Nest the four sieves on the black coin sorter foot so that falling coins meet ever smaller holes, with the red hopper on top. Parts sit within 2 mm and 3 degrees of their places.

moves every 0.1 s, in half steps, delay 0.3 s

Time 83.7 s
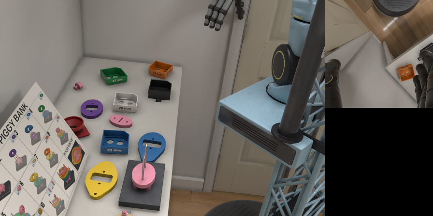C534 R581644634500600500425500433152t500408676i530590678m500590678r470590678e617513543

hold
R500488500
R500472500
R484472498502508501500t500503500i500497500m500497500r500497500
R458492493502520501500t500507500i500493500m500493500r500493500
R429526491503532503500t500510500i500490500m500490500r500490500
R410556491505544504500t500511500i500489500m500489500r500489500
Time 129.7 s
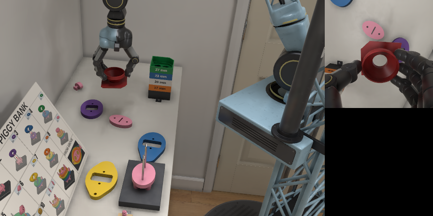C534 R475668556498600500402498482071t500455675i530538678m500549678r470537677e567527547

R556472557500448500500
R556474557498448499500
R557478555499446497500
R556480557501446498500
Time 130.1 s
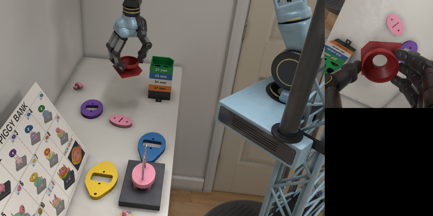C534 R486662568498600500416498446071t500455675i530538678m500549678r470537677e579523551

R556482557500446500500
R554484556500448500500
R556490557500448500500
R555498554501448498500
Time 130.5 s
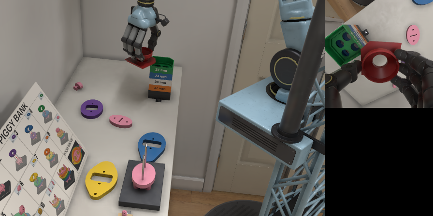C534 R498657580498600499444498417071t500455675i530538678m500549678r470537677e589520553

R552508551501450498500
R546520544500456500500
R531528531500472500500
R515528516500486500500
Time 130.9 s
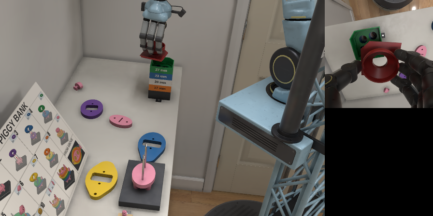C534 R508656590499600498474498403071t500455675i530538678m500549678r470537677e595519554

R505518504
hold
Rt500520496m500477496r500496499
hold
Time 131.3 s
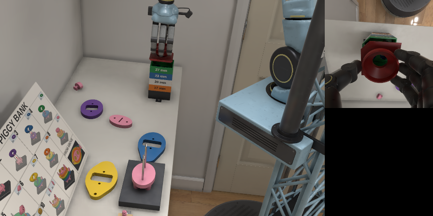C534 R514662596499600498493497400071t500455675i530538678m500549678r470537677e597520559

hold
R500504500
R502508501
R504512501
R504510501
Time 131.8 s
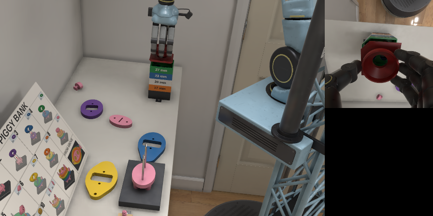C534 R514662596499600498492498400071t500455675i530538678m500549678r470537677e596520559

R504510501
R502510501
R502512501
R502512501
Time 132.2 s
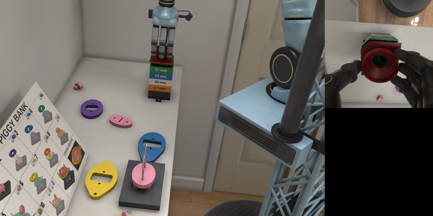C534 R515664596499600498492498400071t500455675i530538678m500549678r470537677e596521560

R502512501
R500510500
R500508500
hold
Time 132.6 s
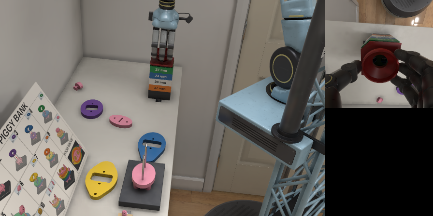C534 R515667596499600498492498400071t500455675i530538678m500549678r470537677e595522562

hold
R501500498
hold
R500500500t500512498i500495499m500486498r500497500
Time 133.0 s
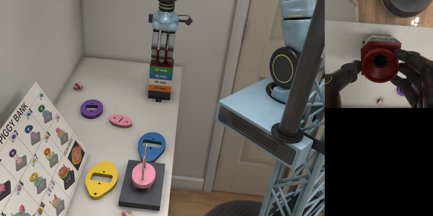C534 R515669596499600498492498400071t500455675i530538678m500549678r470537677e594522563

R500498500t500502500i500499500m500498500r500499500
Rt500499500i500501500m500501500r500501500
hold
Rt500500499i500501500m500501500r500502500
Rt500499500i500501500m500501500
Rt500497500i500505500m500504500r500505500
Rt500492500i500513500m500508500r500512500
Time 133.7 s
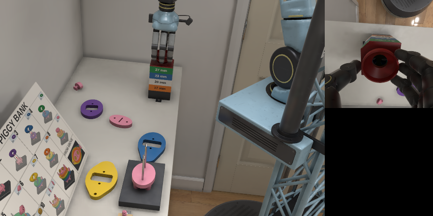C534 R515668596499600498492498400075t500453676i530539678m500551678r470538677e594522562

Rt500489500i500516500m500510500r500515501
Rm500508499r500514500
R500490500i500507500r500508500
R500468500m500501500r500504500
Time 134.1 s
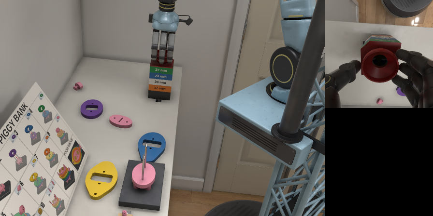C534 R515668596499600498492498400084t500449676i530547678m500556679r470545677e594522562

R500442500m500499500
R500422500m500497500
R500418500m500497500
R499426502m500497500
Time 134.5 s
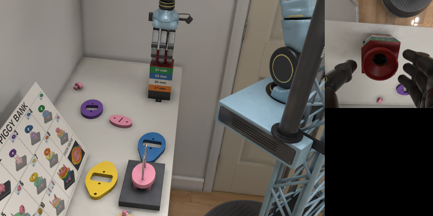C534 R515664596499600498492498400097t500442675i530556678m500562678r470556678e597520559

R499446502m500497500
R499472502
hold
hold
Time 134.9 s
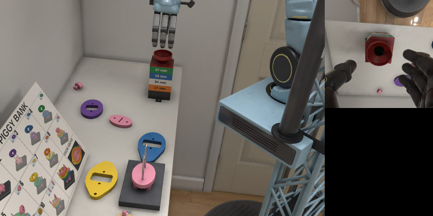C534 R515648596499600498492498400094t500441675i530556678m500559678r470556678e602517550

hold
hold
hold
hold
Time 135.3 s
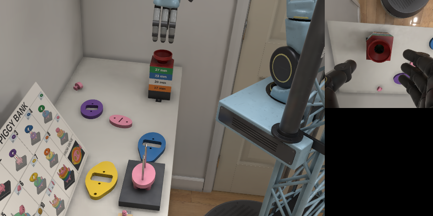C534 R515646596499600498492498400093t500441675i530556678m500557678r470556678e602516550

hold
hold
hold
hold
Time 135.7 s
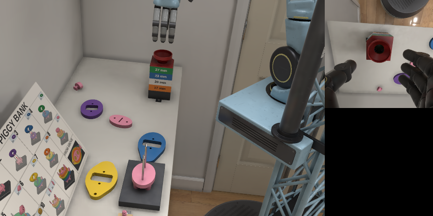C534 R515646596499600498492498400093t500441675i530556678m500557678r470556678e602516550

hold
hold
hold
hold
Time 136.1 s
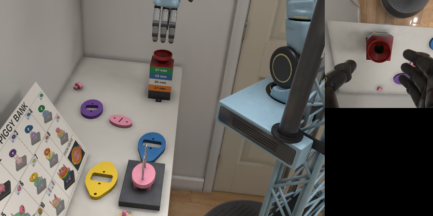C534 R515646596499600498492498400093t500441675i530556678m500557678r470556678e602516550

done
